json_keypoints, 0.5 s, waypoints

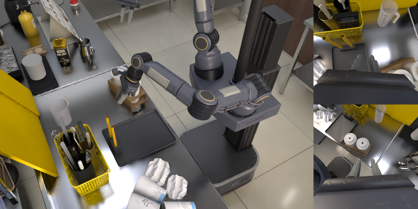R 418 -419 1136, 40 36 -84, 68 -74 0, 30. L 605 -46 1008, 50 -9 -86, -19 -98 -1, 26. Base. Camera 831 863 2009, -27 -60 -75, -90 43 -2
{"right": {"points": [370.4, -462.8, 1237.1, 401.3, -400.7, 1136.1, 435.1, -437.5, 1136.2]}, "left": {"points": [545.6, -35.1, 1111.3, 601.1, -68.6, 1007.7, 609.9, -23.9, 1008.1]}, "base": [0.0, 0.0, 0.000]}

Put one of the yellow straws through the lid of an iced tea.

{"right": {"points": [370.5, -462.6, 1237.1, 401.4, -400.6, 1136.0, 435.2, -437.4, 1136.1]}, "left": {"points": [608.1, 16.2, 1113.7, 674.1, -0.9, 1012.3, 670.4, 44.5, 1012.5]}, "base": [0.1, -0.2, 0.001]}
